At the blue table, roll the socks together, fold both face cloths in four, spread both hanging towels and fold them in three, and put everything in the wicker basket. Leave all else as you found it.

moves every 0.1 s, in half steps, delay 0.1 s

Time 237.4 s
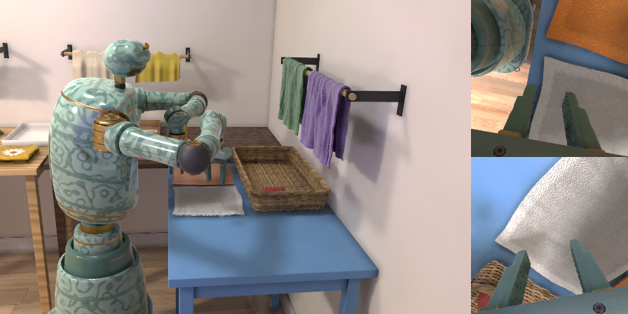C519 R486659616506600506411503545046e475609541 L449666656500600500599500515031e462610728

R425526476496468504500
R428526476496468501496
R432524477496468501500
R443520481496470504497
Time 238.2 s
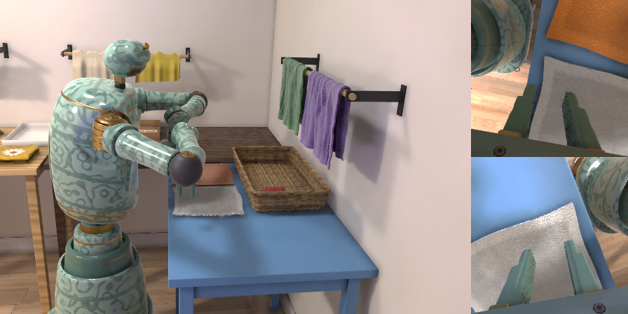C519 R463667608502600503400501508034e470614535 L449666656500600500599500515031e462610728

hold
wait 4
R501500501
R501502501e496506501 Le497500500
Re492504499 L499500499e492500499
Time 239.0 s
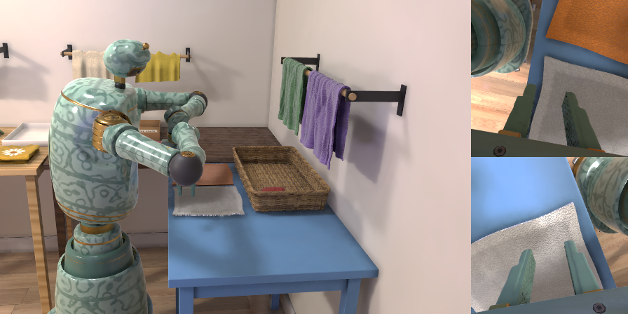C519 R463667608501600502400501508034e470614535 L449666656500600500599500515031e462610728

Re486496499 Le486498502
Re483490499 Le481498503
Re480488499 Le480496504
Re480488499 Le479494503
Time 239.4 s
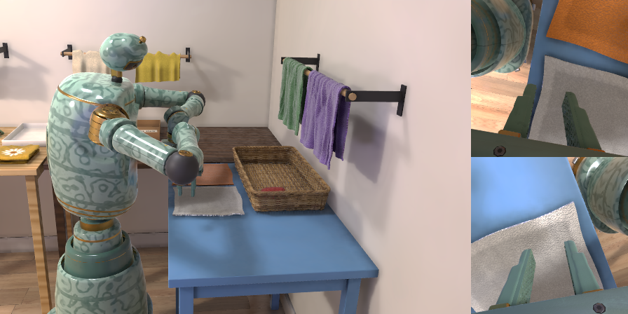C519 R463667608501600502400501508034e468613535 L449665656500600500599500515031e459609728

Re483486499 Le481492503
R499498501e483486499 L500498500e483494502
R499496501e487490498 Le486494502
R500496500e492492499
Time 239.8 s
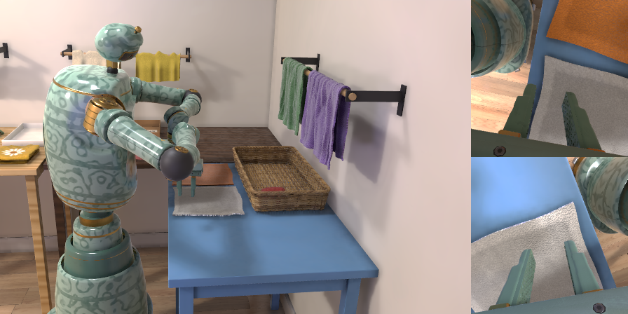C519 R463667608501600502400501508034e464610535 L449665656500600500599500515031e455608728

hold
hold
hold
hold
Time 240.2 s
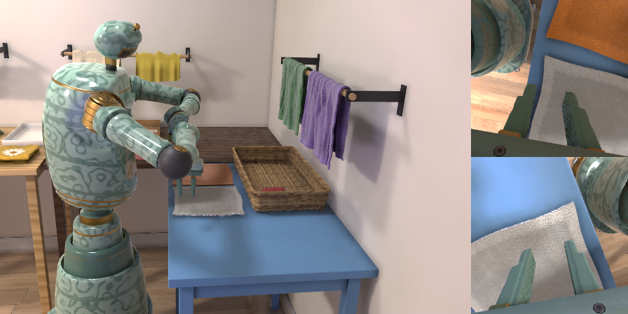C519 R463667608501600502400501508034e463610534 L449666656500600500599500515031e454607728

hold
R496504498500496500500 L500502500
R490510498499490499497 L499510501500500497500
R485516498499488499500 L499518501
R480522496499488499500 L499524501500500497500
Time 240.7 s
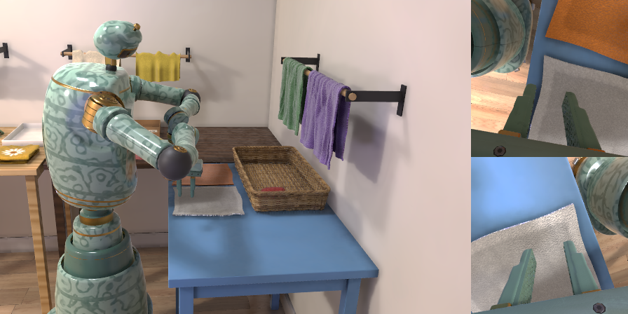C519 R462669608502600502400502504031e462611534 L449667657501600500599499515031e454609728

R476528494499488499500 L500530503
R475528496499486496500 L500534503500500497497
R475526496499486496500 L500532503502498496500
R478526496499488499497 L499528501
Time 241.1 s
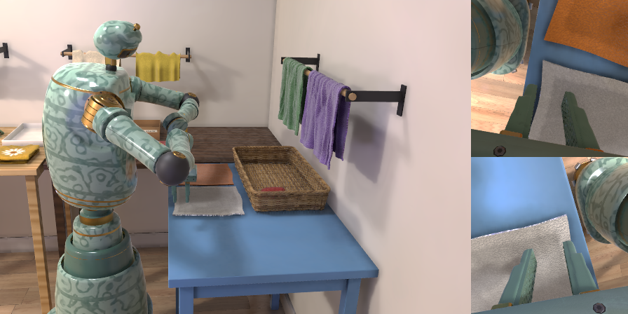C519 R458674607503600501400503495031e461614534 L449673657502600500599498515028e453613729

R483520496499488499500 L499522501500500497500
R487512498499488499500 L500514500
L500506500500500497500
R497502500
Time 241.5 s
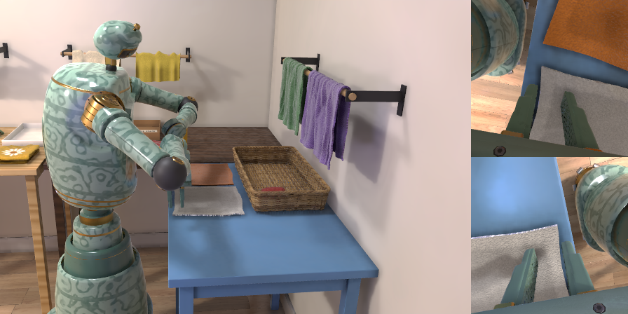C519 R454678606504600501401505485028e459618534 L449678657505600501599495515028e451616728

hold
hold
R500498500
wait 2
R500504500 L499504501
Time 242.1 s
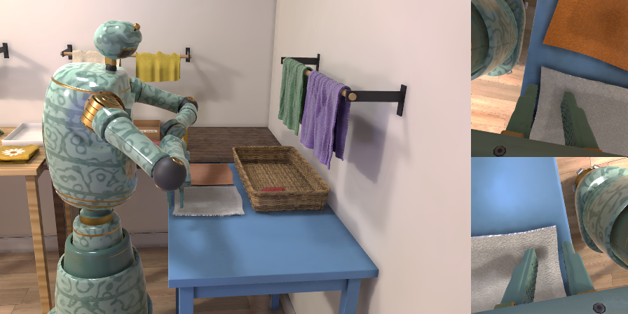C519 R454678606504600501401505485028e459618534 L449678657505600501599495516028e451616728

R500510500 L499510501
R499516499 L500518500e490520501
R499520499 L500520500
R500520500 L500518500
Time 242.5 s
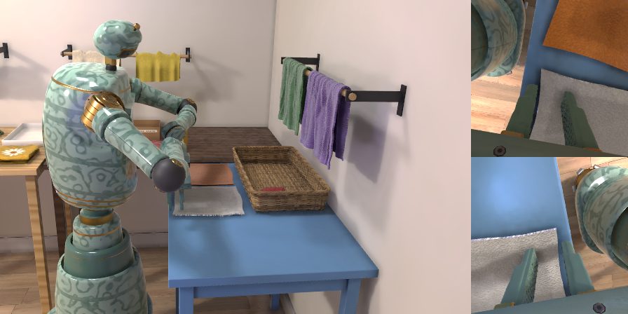C519 R454681606505600501401505485028e459619534 L449681657505600501599495515028e450618728

R499514501 L500514500
R499506501
hold
R500500500500500500497
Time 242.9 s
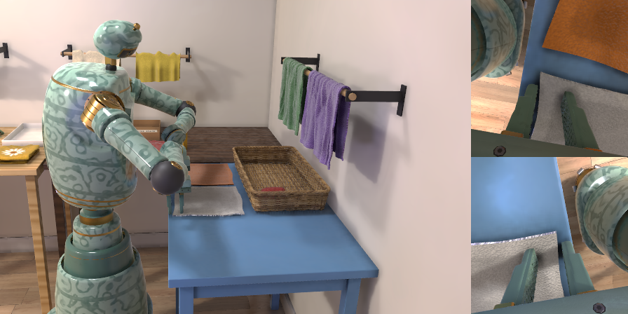C519 R454684606504600501401505485028e458621534 L449683657505600501599495515028e449621728

R500500500500500500496
hold
R499498499500500500503
hold
